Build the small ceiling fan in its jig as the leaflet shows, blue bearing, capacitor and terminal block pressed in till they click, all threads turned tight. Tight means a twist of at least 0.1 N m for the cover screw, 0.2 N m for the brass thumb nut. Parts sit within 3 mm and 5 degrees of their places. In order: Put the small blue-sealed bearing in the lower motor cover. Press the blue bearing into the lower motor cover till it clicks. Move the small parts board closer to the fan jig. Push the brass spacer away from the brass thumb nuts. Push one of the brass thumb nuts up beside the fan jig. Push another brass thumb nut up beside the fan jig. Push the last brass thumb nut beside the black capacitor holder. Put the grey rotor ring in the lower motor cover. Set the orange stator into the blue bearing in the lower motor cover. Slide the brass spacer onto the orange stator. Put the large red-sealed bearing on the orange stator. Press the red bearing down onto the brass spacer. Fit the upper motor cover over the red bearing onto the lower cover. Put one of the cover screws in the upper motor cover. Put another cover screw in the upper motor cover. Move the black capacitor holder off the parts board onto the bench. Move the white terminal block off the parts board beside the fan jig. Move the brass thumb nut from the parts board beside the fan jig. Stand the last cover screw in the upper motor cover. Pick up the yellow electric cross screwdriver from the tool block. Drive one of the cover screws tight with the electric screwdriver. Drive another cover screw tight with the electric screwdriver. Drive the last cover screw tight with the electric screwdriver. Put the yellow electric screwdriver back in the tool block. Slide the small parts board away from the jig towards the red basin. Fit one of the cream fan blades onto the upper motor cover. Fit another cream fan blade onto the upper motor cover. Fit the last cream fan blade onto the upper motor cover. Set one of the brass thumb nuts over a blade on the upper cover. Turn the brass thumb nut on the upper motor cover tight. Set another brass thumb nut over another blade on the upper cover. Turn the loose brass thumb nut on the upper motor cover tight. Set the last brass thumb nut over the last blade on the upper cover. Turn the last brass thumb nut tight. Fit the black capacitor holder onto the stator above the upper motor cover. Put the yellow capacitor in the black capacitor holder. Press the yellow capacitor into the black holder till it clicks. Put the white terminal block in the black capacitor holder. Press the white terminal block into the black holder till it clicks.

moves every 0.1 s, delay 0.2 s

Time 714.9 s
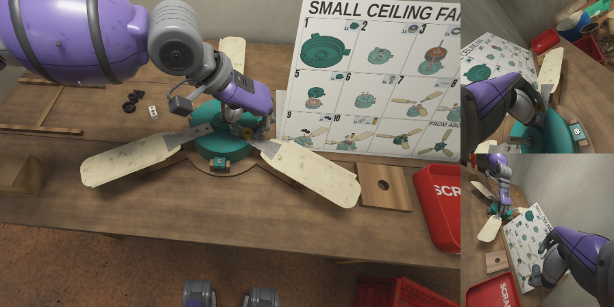C563 R606539287501600500442500581016t517525606i517569608m506544574r490540566e618518201 L505597312500600500400500502018t515469624i524437626m506436625r490459558e410537299 E506561

Lt500489497i499507498m500505499r500499499
Lm500505498r500499499
hold
hold
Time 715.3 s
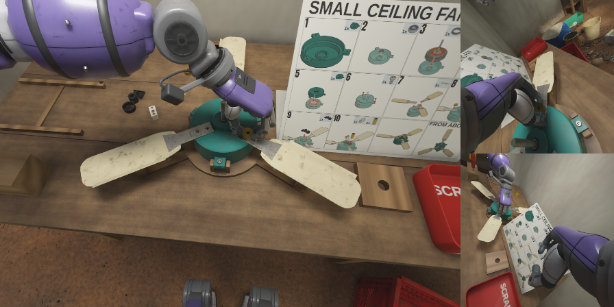C563 R606539287501600500441500581016t517525606i517569608m506544574r490540566e618518201 L506597312501600500401501515018t515470624i524437626m506436625r490458556e411538300 E506561

L499501500
L499501501
hold
Lt501487496i498508497m500506498
Lt501485495i498509497m500507497
Lt501487496i499508497m500506498
L499500500500498500500t500495499i500503499m500502499
L499499500500495500500t500501500i500499500m500499500e499494500
L500499500500486500500t500502500m500499500
L500500500500475501500t500503500i499499500m500499500
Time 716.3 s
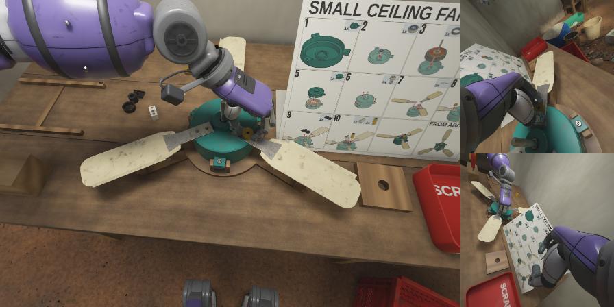C563 R606539287501600500441500581016t517525606i517569608m506544574r490540566e618518201 L505597312501600500401501514018t515469624i525437625m506436625r490457556e411538300 E506561

L500501499500465501500t500503500i500498500m500498500e493513494
L500500499500459500500t500503500i500497500m500497500e495530492
L500500500500453500500i500497500m500497500
L500499501501448500500i500498500
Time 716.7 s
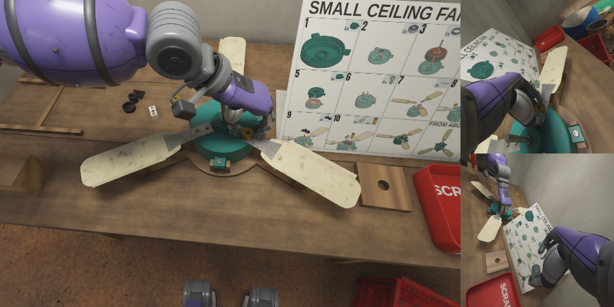C563 R606539287501600500442500581016t517525606i517569608m506544574r490540566e618518201 L505597311499600500402499482024t514472624i524434626m506433625r490457556e409538299 E506561

L502499501501446499500i500499500m500500499r500500501
L502499500501446499500i500499500m500501500r500501503
L501500500501451500500t501497501i499506500m500505500r500503510e543513513
L501500500501460501500
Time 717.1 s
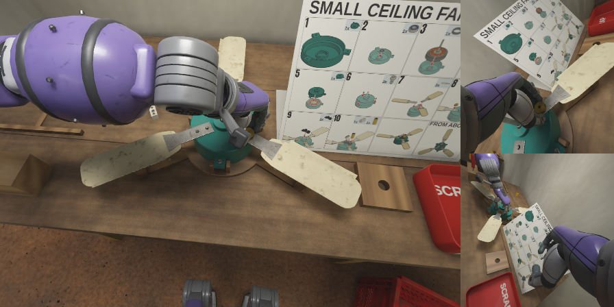C563 R606539286501600500442500581016t517525606i517569608m506544574r490540566e618518201 L505596311500600499437499422029t514474624i524431626m506430625r490457556e414549299 E506561

L501500500500474501500t501496500i499507499m500505500
L501501499500490501500t500499500i500502500m499500500
L500502499500507501500t501493498i500504499m500502499
L499502499500521501500t501487496i499507498m500504498r500500497e480489498
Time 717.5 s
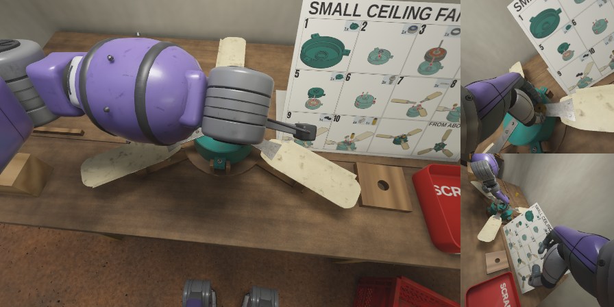C563 R606540287501600500441500581016t517525606i517569608m506544574r490540566e618518201 L505597312501600500490500401022t515472625i524436626m506435625r490460565e428555302 E506561

L499501500500534500500t501486496i499508498m500506498
L499500500500545500500t501486496i498509497m500506498r500500497
L499500500499552500500t501484495i498510497m500507498r500500497
L499501500499555501500t501483494i498511496m500507497e468475491
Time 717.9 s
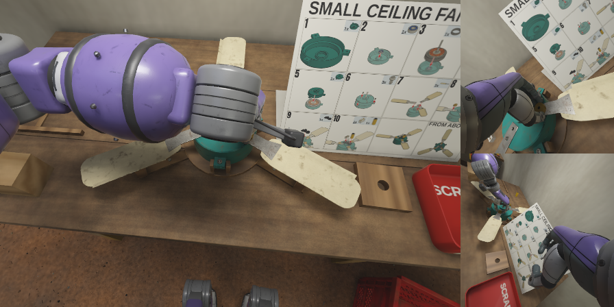C563 R606540287501600500441500581016t517525606i517569608m506544574r490540566e618518201 L506597311500600500466500406019t515470624i524436626m506436625r490460563e422552301 E506561

L499501500499553500500r500500497e479471496
L499501500499549499500t501484495r500499497
L499500500499544499500
L499500501500539499500e506488505
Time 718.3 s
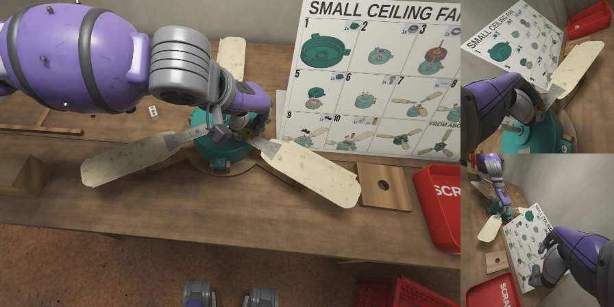C563 R606539286501600500442500581016t517525606i517569608m506544574r490540566e618518201 L505597311499600500411499454018t515469623i524436625m506436625r490460560e409542298 E506561

L500500500500532499500t501488497i499508498m500506498r500499499
L500499500500518500500t500496499i500503499m500502499r500501500
L500499500499503500500t500501500i500499500m500499500r500501501
L499499500500486500500i500498500m500499500
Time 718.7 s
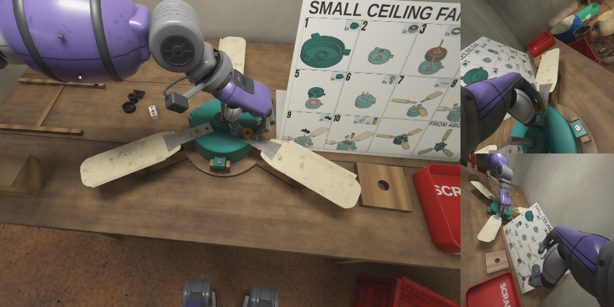C563 R606539287501600500442500581016t517525606i517569608m506544574r490540566e618518201 L505597312500600501400500508018t515469624i524436625m506436624r490459558e410537300 E506561

L499499499500473500500t500501500i499498500m500498500
L500500499500465500500t500502500i500498500m500498500e492514493
L500500499500458500500t500503500i500498500m500498500e496530492
L500500500500452500500
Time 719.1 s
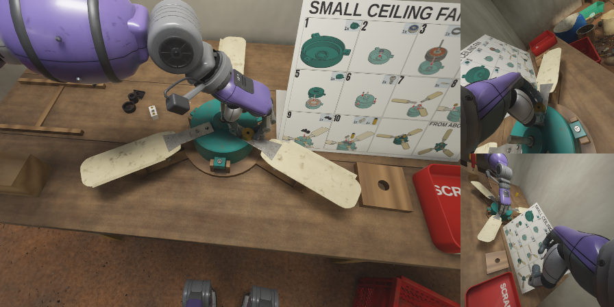C563 R606539287501600500441500581016t517525606i517569608m506544574r490540566e618518201 L505597312500600500400500494022t515470624i524433626m506433625r490460559e409536299 E506561

L501499501500448500500
L502500501501447500500
L501500500501446500500t500501501i500502500r500500502e540520513
L501499500501451500500t500496501i500506500m500504501r500500507e543512514
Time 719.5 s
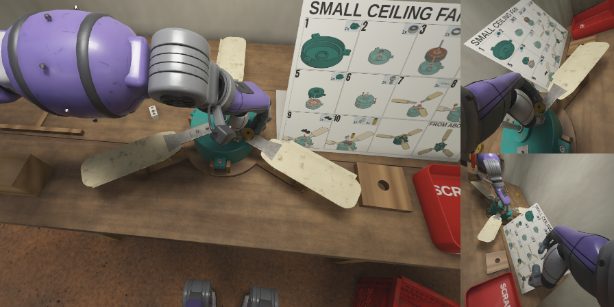C563 R606539287501600500442500581016t517525606i517569608m506544574r490540566e618518201 L505597311500600499424499435027t515473624i524431626m506431625r490460559e411547298 E506561

L501500499501460500500m500504500r500500507
L501501499500475501500t500494500i500505500m500505500
L500502500500491501500t501495499i499503499m500502499
L499502500500508501500t502489496i498507498m500505498r500500498
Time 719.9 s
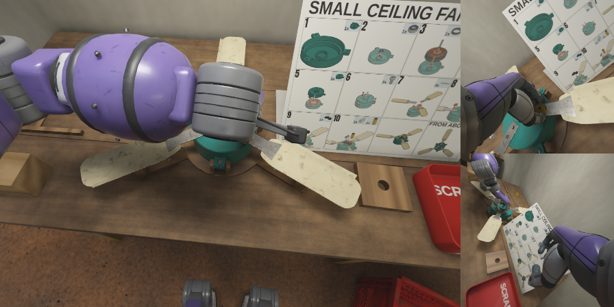C563 R606539287501600500442500581016t517525606i517569608m506544574r490540566e618518201 L505596311501600500483500401022t514472625i524436626m506434626r490460565e426554302 E506561

L499501500500522501500t503481494i498509497m499507497r500500497e478489498
L499501500500536501500t502480493i498510497m499507497r500500497
L499501500499546500500i498511496m500508497r500500497
L499501500499552500500r500500497e459477488
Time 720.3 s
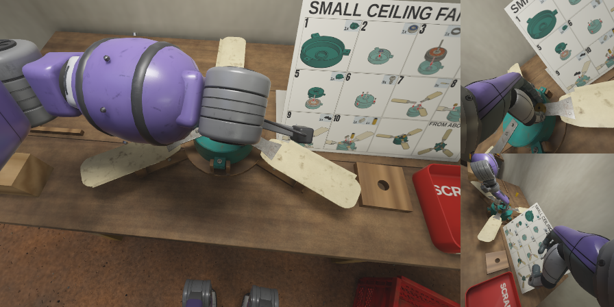C563 R606539287501600500441500581016t517525606i517569608m506544574r490540566e618518201 L506597311500600500478500403018t516470624i524436626m506436625r490460564e425553302 E506561

L499501500499555500500r500500497
L499501500500553500500t500481494i499512497r500500497e481471496
L499501500500548499500
L499500500499543499500r500499497
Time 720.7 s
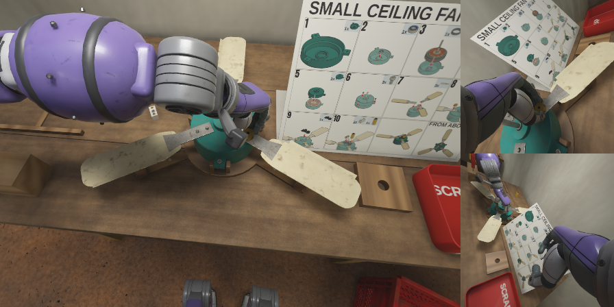C563 R606539287501600500442500581016t517525606i517569608m506544574r490540566e618518201 L505597311499600500420499440018t516469624i523436625m506436625r490460560e411545298 E506561

L499500501499539499500
L500500501500531500500t502487496i498508497m499506498r500500499
L500500500500516500500t501496499i499502499m500502499r500501501
L500499500500501500500t500501500i500499500m500499500r500501502
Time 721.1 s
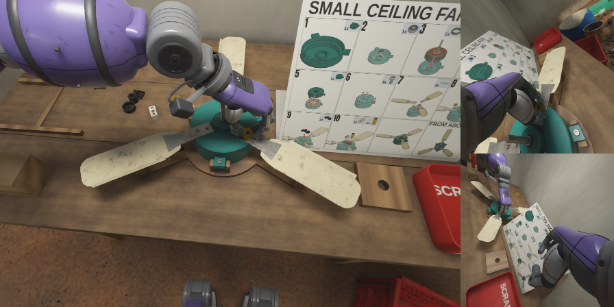C563 R606539287501600500442500581016t517525606i517569608m506544574r490540566e618518201 L505597312500600500400500499017t514468624i525437626m507436625r490459557e409537299 E506561

L499499500500485500500t500501500i500499500
L499500500500472500500t500502500i500498500m500498500
L500501499500463500500t500502500i500498500m500498500e493514493
L500500499500458500500t500505500i500495500m500496500r500500501e497528493
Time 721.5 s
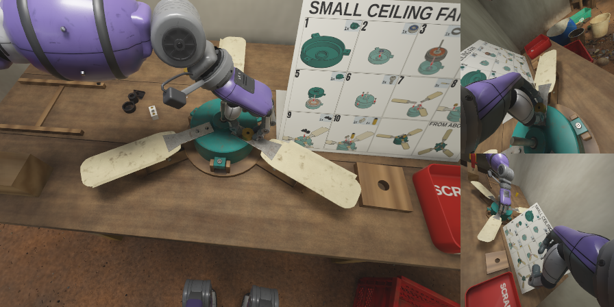C563 R606539287501600500442500581016t517525606i517569608m506544574r490540566e618518201 L505596312500600500400500504021t514470624i525435626m506434625r490460559e410537299 E506561

L500500500500452500500i499496500m500496500r500500504
L501499501501449500500t501503500i499498500r500500505
L502499501501447499500m500501500r500500505
L502500500501445499500t501499500i500503499m500501500r500500504e541520513
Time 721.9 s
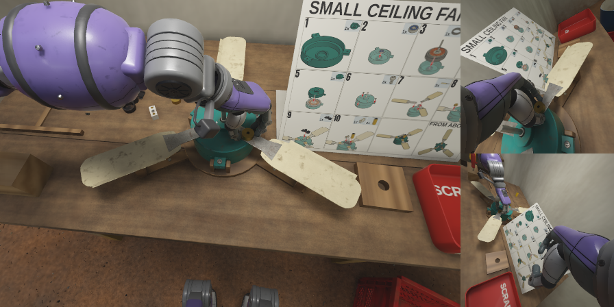C563 R606539286501600500441500581016t517525606i517569608m506544574r490540566e618518201 L505597311499600499414499448030t514474624i524430626m507430625r490460560e409545297 E506561

L501499500500451500500t500495500i500506499m500505500e544512514
L501499499500461501500t500496500i500506500m500505500
L501500499500477501500t500496500m500505500
L500502499500493501500t500496500i500504500m500505500
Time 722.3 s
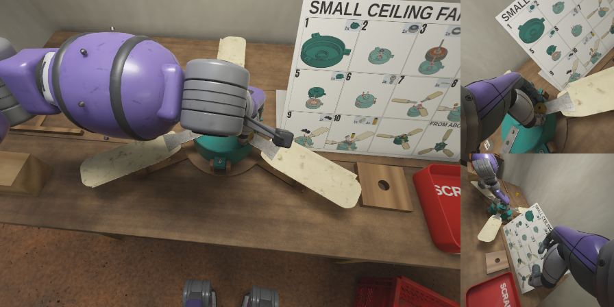C563 R606539286501600500442500581016t517525606i517569608m506544574r490540566e618518201 L505596311501600500472500404027t515474624i524433625m506431625r490460566e423553301 E506561

L499502500500510501500t501500500i500501500m500501500
L499502500500524501500t501494499i499504499m500502499r500500499e477488497
L500501500500537501500t501488497i499507498m500504498r500500497
L500501500500546500500t501482494i498510497m499507497
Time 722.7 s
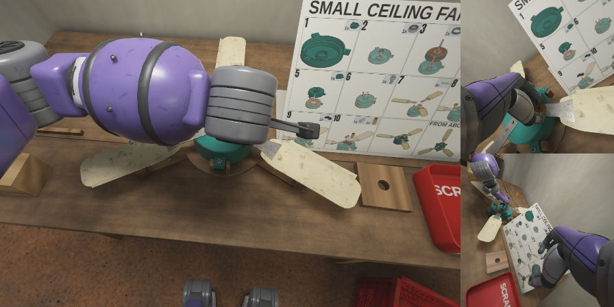C563 R606539286501600500441500581016t517525606i517569608m506544574r490540566e618518201 L505596311501600500486500401021t515471625i524436626m506436626r490460566e428555302 E506561

L499501500499553500500t500482494m499507497r500500497e459478488
L499501500499554500500i498510497r500500497
L499500500499551499500t500482494i498513496m500509497e481472496
L499500500499547499500r500500497
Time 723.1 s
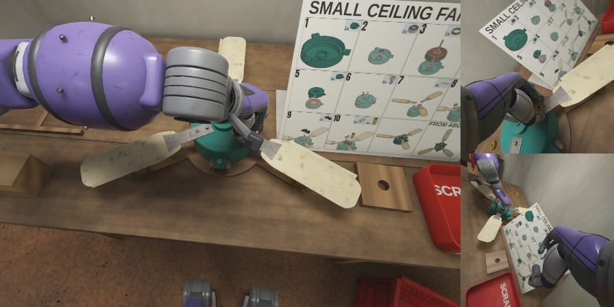C563 R606539287501600500441500581016t517525606i517569608m506544574r490540566e618518201 L505597311499600500431499427018t516469624i524436626m506436625r490460563e413547299 E506561

L499500501500544499500r500499497
L500500501500538499500
L500500501500531499500
L500500500499517500500r500499498
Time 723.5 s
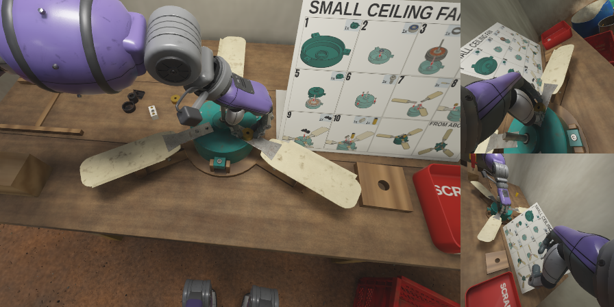C563 R606539286501600500442500581016t517525606i517569608m506544574r490540566e618518201 L505597311499600500401499487018t515468624i523436626m506436625r490460559e409538298 E506561

hold
L500499500500501500500
Lr500499499
hold
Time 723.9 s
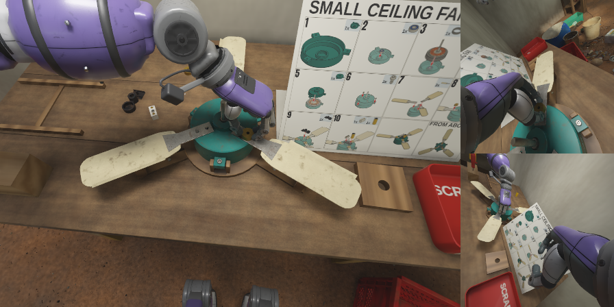C563 R606539286501600500442500581016t517525606i517569608m506544574r490540566e618518201 L505597312500600500401500515018t515469624i523436626m506436625r490458557e411538300 E506561

L500500500500499500500t501488497i499508498m500506498
L500499500500497500500t500497500i500502500m500501500
L499499500500493500500t500501500i500499500m500499500r500501501e497494499
L499499500500482500500t500501500i500498500m500498500
L499500499500471501500t500502499i500498499m500498499e491500495
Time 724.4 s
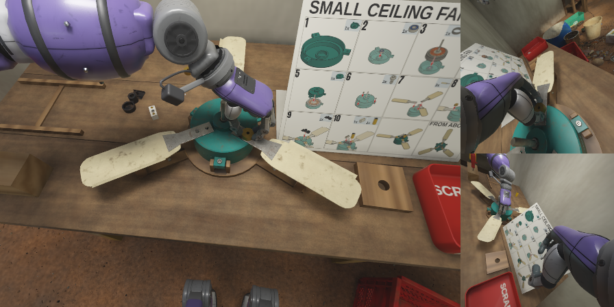C563 R606539286501600500441500581016t517525606i517569608m506544574r490540566e618518201 L505596312500600500401500514019t515470624i524436626m506436625r490457556e411538300 E506561

L500501499500463500500t500502500i499498500m500498500e492520492
L500501500500458500500t500504500i499497500m500497500e498530493
L500500500500452500500
L501499500501448500500
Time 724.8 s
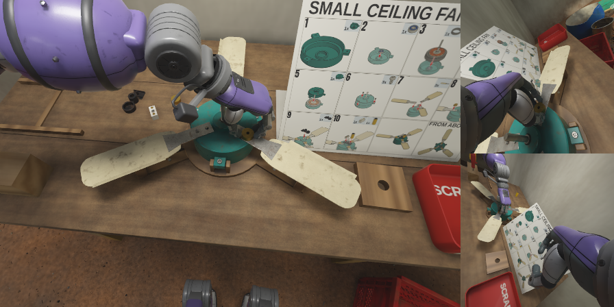C563 R606539287501600500441500581016t517525606i517569608m506544574r490540566e618518201 L505597311499600500402499478024t514472624i524433625m506433625r490458557e408540298 E506561

L502499500501446499500m500500499
L502499500501446499500t501498500i501503500m501502500r500501509e542518513
L501499500500453500500t501495500i501506499m501505500e543510514
L501500500500462501500i500506499r500501507
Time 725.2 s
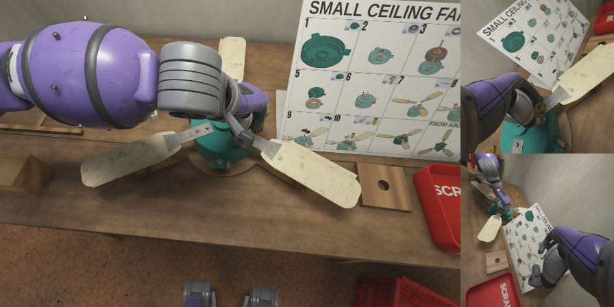C563 R606539286501600500442500581016t517525606i517569608m506544574r490540566e618518201 L505597311500600500441500419029t514475624i523430626m506431625r490458557e415551299 E506561

L500501500500478501500t500496500i500505500m500505500
L500502500500494501500t500498500i500501500m500501500
L499502500500511501500t501491497i499504499m499504498r500500498
L499502500500525501500t502483495i499507498m499506497r500500497e476489496
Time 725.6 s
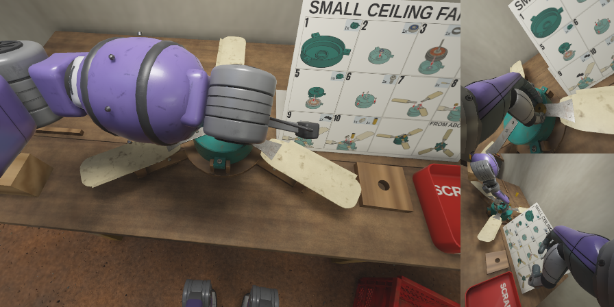C563 R606539286501600500442500581016t517525606i517569608m506544574r490540566e618518201 L506596311501600500491500400021t515471624i524436625m507435625r490460566e429555302 E506561

L499501500500538501500t502481494i499509497m499507497
L499501500500548500500t501481494i499510497m500508497r500500497e459479489
L499501500500553500500t500482494r500500497
L499501500499554500500
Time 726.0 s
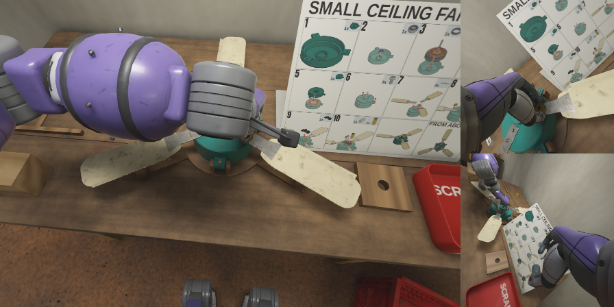C563 R606539287501600500442500581016t517525606i517569608m506544574r490540566e618518201 L505597311500600500461500408018t516469624i524436625m506437624r490460563e421552301 E506561

L500501500499552500500r500500497e482473497
L500501499499547499500
L500501499500543499500t497483494i498512496r500499497
L500501499500539499500
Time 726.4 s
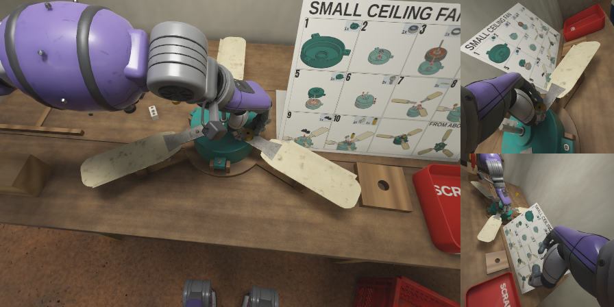C563 R606539287501600500442500581016t517525606i517569608m506544574r490540566e618518201 L505597312499600500409499458018t518469624i524435625m506437624r490460560e409542298 E506561

L500500499499530499500t495484495
L500501498499517499500i498513496r500499499
L500501498
Lt493484495m501506498r500499499
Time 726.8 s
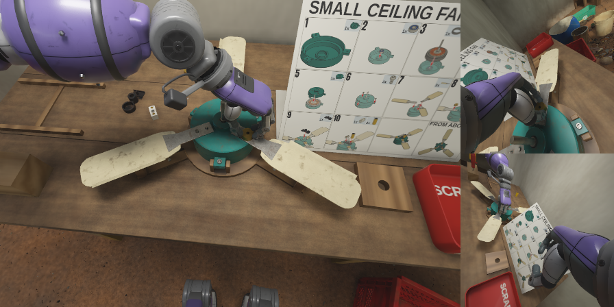C563 R606539286501600500442500581016t517525606i517569608m506544574r490540566e618518201 L505596312500600500400500510016t519467623i524435625m505438624r490459557e410538299 E506561

hold
L500501498t495491497i499508498m501504499
L500501498499498500500t499498500i500501500m500501500
L500501498499493501500t500501500i500499500m500499500e499495500
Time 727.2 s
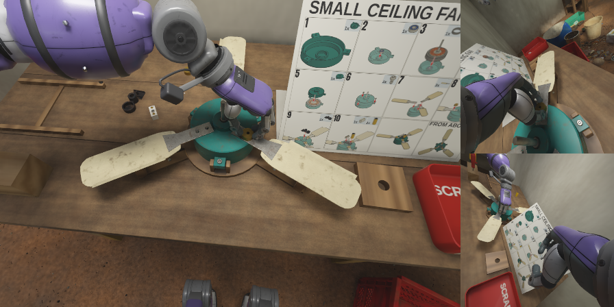C563 R606539286501600500441500581016t517525606i517569608m506544574r490540566e618518201 L505596312501600501401501514017t519468624i524435625m506438625r490458556e411538300 E506561

L500501498500483501500t500501500i500498500m500498500
L500501498500472500500t500502500i500498500m500498500
L500501498500464500500t500502500i500497500m500497500e493508495
L500501499500459500500t500503500
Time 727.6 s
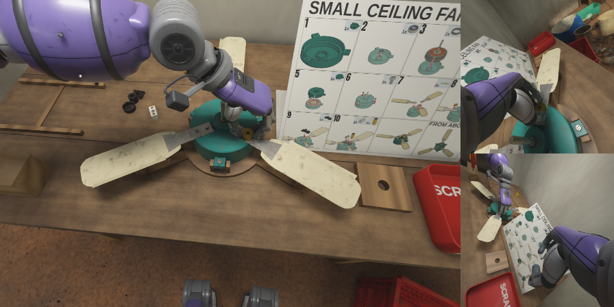C563 R606539287501600500441500581016t517525606i517569608m506544574r490540566e618518201 L505596312500600500400500497021t519470624i524433626m506436625r490458556e410537299 E506561

L500500500500454500500m500498499
L501499500501451499500t500501500
L501499500501449499500r500501502
L501499500501450500500t498501500m500499501r500501505e537519512
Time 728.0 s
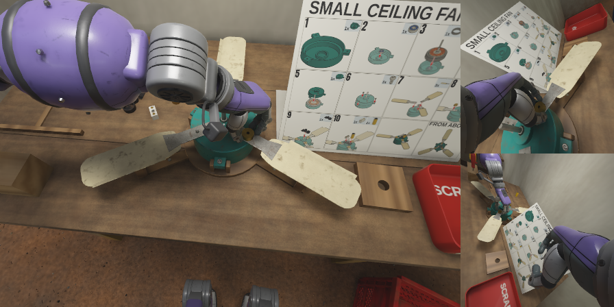C563 R606539287501600500441500581016t517525606i517569608m506544574r490540566e618518201 L505597311499600499419499441026t518473624i524430626m505433624r490458556e409541298 E506561

L501499500500455500500t498502500r500502506
L501500500500466500500t497503500m501499501r500501506
L501501499500481501500r500501505
L500501499500496501500
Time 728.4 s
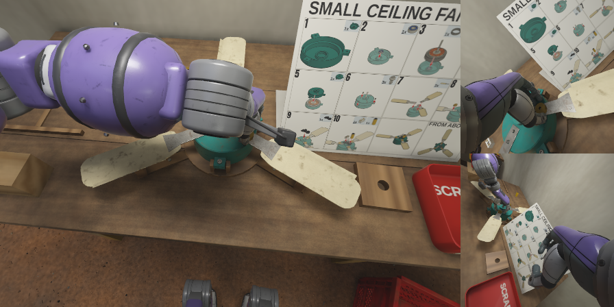C563 R606539287501600500441500581016t517525606i517569608m506544574r490540566e618518201 L505596312501600500473500404028t517474624i524430626m506431625r490459561e422550302 E506561

L500501500i499501500r500500502
hold
hold
hold
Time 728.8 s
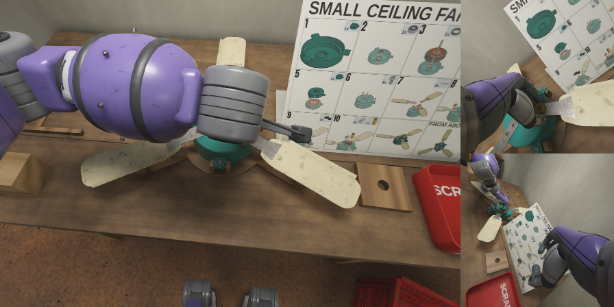C563 R606539287501600500441500581016t517525606i517569608m506544574r490540566e618518201 L506597311500600500481500402030t515476624i523431626m506431625r490460566e426552302 E506561

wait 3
Lt500502500i500498500m500498500
hold
L500497500
L500491500
L500487500e501490504
L500486499
L500489499
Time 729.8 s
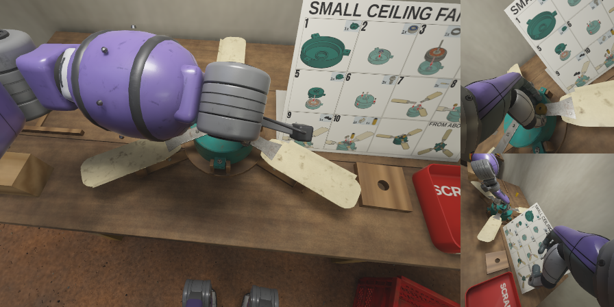C563 R606539287501600500442500581016t517525606i517569608m506544574r490540566e618518201 L505595311500600500481500402033t515477624i523429626m506429625r490460566e427551303 E506561

hold
hold
hold
L501491500500502500500
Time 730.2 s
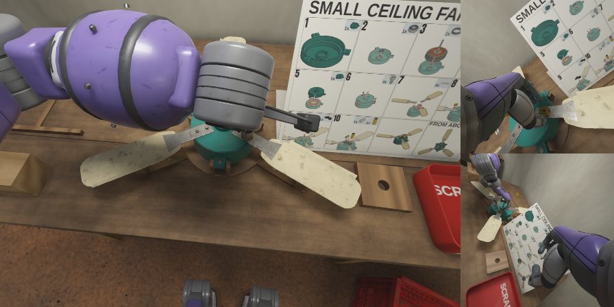C563 R606539286501600500442500581016t517525606i517569608m506544574r490540566e618518201 L505591311500600500481500402033t515477624i523429626m506429625r490460566e427548304 E506561

L503483499500504500500
L508486498500510500500
L514494496500516500500
L519499495500523500500
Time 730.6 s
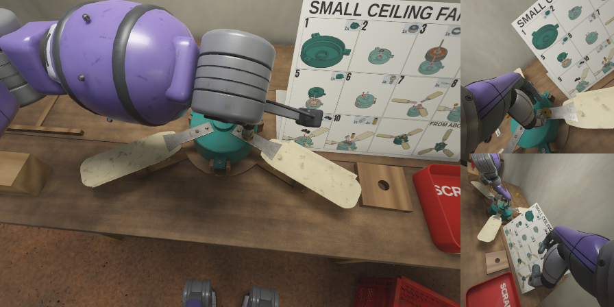C563 R606539286501600500441500581016t517525606i517569608m506544574r490540566e618518201 L506587311500600500479500402033t515477624i523429626m506429625r490460566e427546304 E506561

L523500493500528500500e499494501
L526501493500532500500e500493501
L527501492500533500500e502494502
L528501492500534499500e505496502
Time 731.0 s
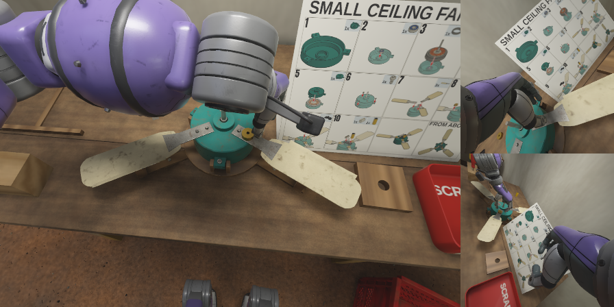C563 R606539287501600500441500581016t517525606i517569608m506544574r490540566e618518201 L513586309500600500450500413033t515477624i523429626m506429625r490460566e427545305 E506561

L529501491500535499500e508496503
L528501492500535499500
L528501492500534500500
L528501492500534500500
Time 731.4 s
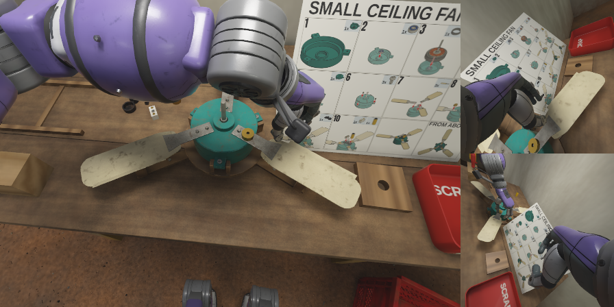C563 R606539287501600500442500581016t517525606i517569608m506544574r490540566e618518201 L525586305500600500415500447033t515477624i523429626m506429625r490460566e430542306 E506561

L529501492500535500500
L528501492500535499500
L529501491500535499500
L527501492500534500500
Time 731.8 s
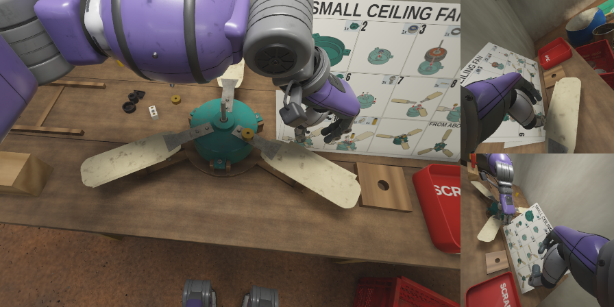C563 R606539287501600500442500581016t517525606i517569608m506544574r490540566e618518201 L536587302499600500400499493033t515477624i523429626m506429625r490460566e438541308 E506561

L525501492500531500500
L523501493500528500500
L518503495500522500500
L511513497500514500500
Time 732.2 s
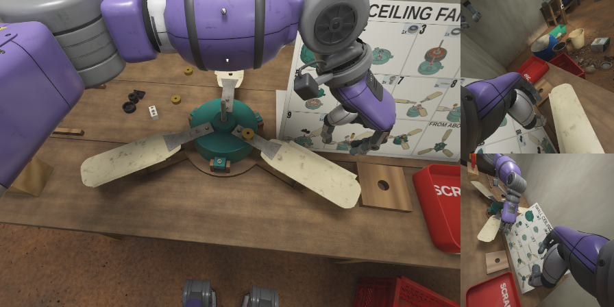C563 R606539287501600500442500581016t517525606i517569608m506544574r490540566e618518201 L548587298500600500409500541033t515477624i523429626m506429625r490460566e454542307 E506561

L505524499501507499500e509511496
L500527500
L499522500500500500500
L498514498
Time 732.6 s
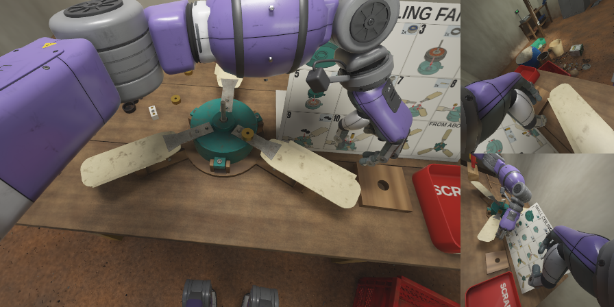C563 R606539287501600500441500581016t517525606i517569608m506544574r490540566e618518201 L553592297500600500420500560033t515477624i523429626m506429625r490460566e463546305 E506561

L498506496
L497501496
L497500496
hold
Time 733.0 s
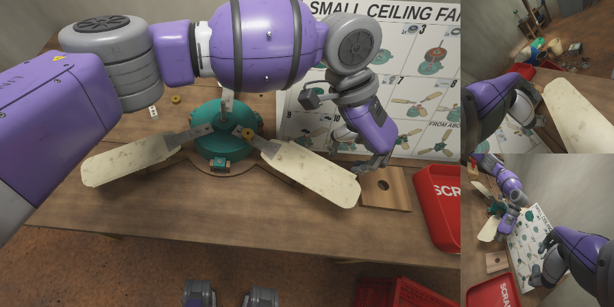C563 R606539287501600500441500581016t517525606i517569608m506544574r490540566e618518201 L553599296500600500420500560033t515477624i523429626m506429625r490460566e462549305 E506561

hold
L500496500i501500500
L501492502
L502487502i501500499
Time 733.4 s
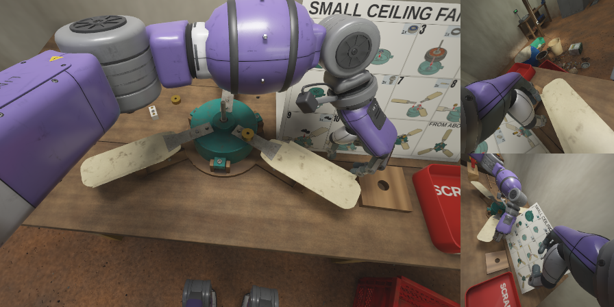C563 R606540287501600500442500581016t517525606i517569608m506544574r490540566e618518201 L552599295500600500420500560033t515477624i523429626m506429625r490460566e461549305 E506561

L501486502
L501490500
L500497500i500500501
hold
